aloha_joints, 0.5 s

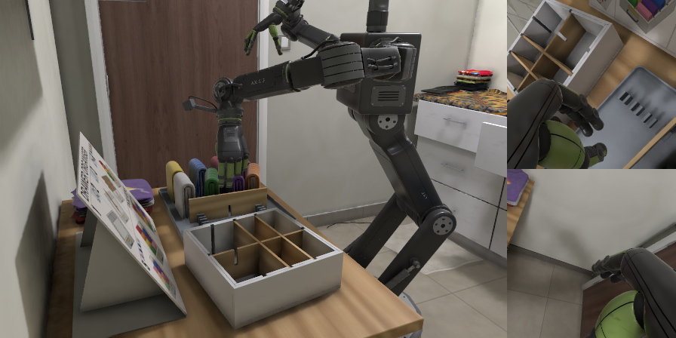R joints 118 56 -73 129 -87 101 -107, 364 -188 425, 0 0 -100, 100 0 0, 96, tips 15 -12 123, 21 106 124, 4 106 125, -13 107 122, -28 104 102. L joints 94 50 -108 88 75 -90 135, 513 353 133, 5 -23 -97, 8 -97 23, 14, tips 14 -32 125, 23 -60 125, 6 -61 126, -10 -41 66, -21 -39 59. Torso joints 459. Base. Camera 507 1311 488, -7 -94 -32, -100 7 0
[1.632, 0.874, -1.886, 1.538, 1.303, -1.571, 2.360, 0.14, 0.014, -0.032, 0.125, 0.023, -0.060, 0.125, 0.006, -0.061, 0.126, -0.010, -0.041, 0.066, -0.021, -0.039, 0.059, 2.064, 0.978, -1.269, 2.258, -1.526, 1.760, -1.871, 1.00, 0.015, -0.012, 0.123, 0.021, 0.106, 0.124, 0.004, 0.106, 0.125, -0.013, 0.107, 0.122, -0.028, 0.104, 0.102, 0.459, 0.000, 0.000, 0.000]

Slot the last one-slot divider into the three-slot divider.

[1.577, 0.740, -1.862, 1.399, 1.424, -1.595, 2.565, 0.14, 0.015, -0.032, 0.124, 0.023, -0.061, 0.126, 0.006, -0.061, 0.126, -0.010, -0.041, 0.065, -0.021, -0.039, 0.059, 2.064, 0.979, -1.269, 2.260, -1.525, 1.760, -1.870, 1.00, 0.015, -0.012, 0.123, 0.021, 0.106, 0.124, 0.004, 0.106, 0.125, -0.013, 0.107, 0.122, -0.028, 0.104, 0.102, 0.459, 0.000, 0.000, 0.000]
